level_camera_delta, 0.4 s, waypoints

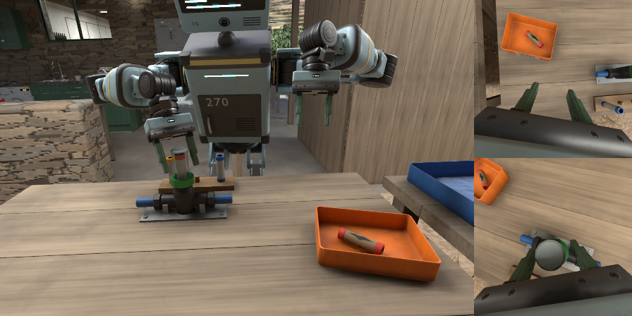R -146 244 592, 27 87 -40, -84 1 -54, 66. L 187 157 641, -9 92 -38, -97 1 24, 55. Camera 380, -1 36 93, 100 3 0

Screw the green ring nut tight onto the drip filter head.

R496524503492448492507 L500500500
